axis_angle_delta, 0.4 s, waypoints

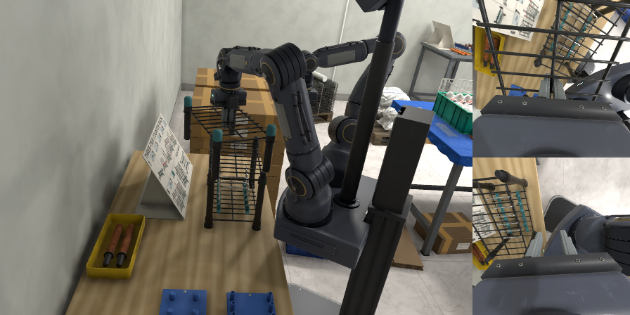R 235 -144 375, -1 0 -100, -86 -52 1, 36. L 400 104 395, 0 0 -100, -62 -79 -1, 6. Base. Camera -199 1197 910, 40 -80 -45, -87 -48 8

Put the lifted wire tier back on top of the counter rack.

right position: 0.0 0.0 0.0; rotation: -0.47 -0.30 -0.83 0.7
left position: 1.1 -9.5 0.2; rotation: -0.04 -0.01 -1.00 16.0; gripper: 0.0
base: 0.0 0.0 0.0
